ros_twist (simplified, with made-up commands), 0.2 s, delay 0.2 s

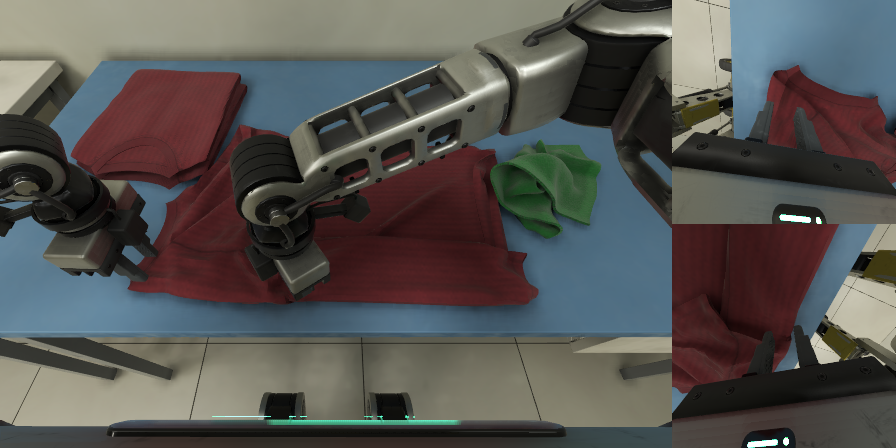R 287 56 857, 1 0 -100, -83 -55 0, 28. L 314 287 856, 0 0 -100, 100 -3 0, 30. Base. Head 0 56. Camera 110 1 1261, 56 0 -83, 0 -100 0

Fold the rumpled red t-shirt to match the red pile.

right_twist: {linear: {x: 0.130, y: -0.174, z: 0.057}, angular: {x: -0.03, y: -0.04, z: 0.40}}
right_gripper: {position: 0.028}
left_twist: {linear: {x: 0.053, y: 0.039, z: 0.057}, angular: {x: 0.00, y: 0.00, z: -0.30}}
left_gripper: {position: 0.030}
cmd_vel: {linear: {x: 0.000, y: 0.000}, angular: {z: 0.00}}
head: {pan: 0.00, tilt: 0.00}
